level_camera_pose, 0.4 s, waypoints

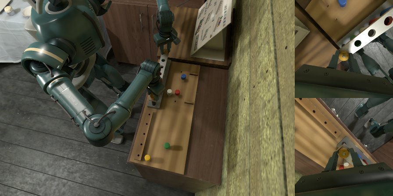R -27 801 459, 0 100 0, -69 0 72, 38. L 42 802 736, 0 100 0, -92 0 -39, 29. Base. Camera 917, -6 87 49, 100 7 0
R493700365500600500431500572038 L511700434500600500408500461029 B500500500

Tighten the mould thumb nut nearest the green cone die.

R493700365500600500427500569000 L511700434500600500406500465039
